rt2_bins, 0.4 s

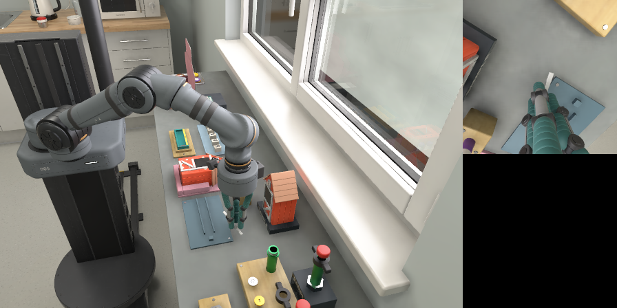R 423 491 864, 1 0 -100, 97 -23 1, 14. Camera 1037 318 1557, -79 20 -58, 24 97 1

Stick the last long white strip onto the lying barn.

0 64 114 153 129 128 202 233
